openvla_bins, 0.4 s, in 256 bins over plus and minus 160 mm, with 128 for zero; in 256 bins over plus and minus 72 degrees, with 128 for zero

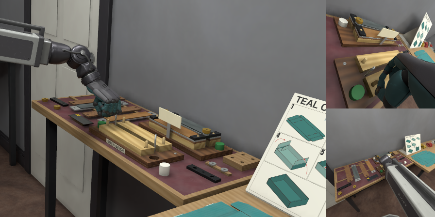R -188 36 1482, -9 95 29, 95 17 -27, 0, tips 17 42 102, 20 51 101, 7 32 70, -8 29 64, -17 31 56. Base. Camera 527, 9 -96 -28

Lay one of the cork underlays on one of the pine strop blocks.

129 112 124 128 128 128 0 128 128 128 128 128 128 128 128 128 128 128 128 128 128 127 128 128 128
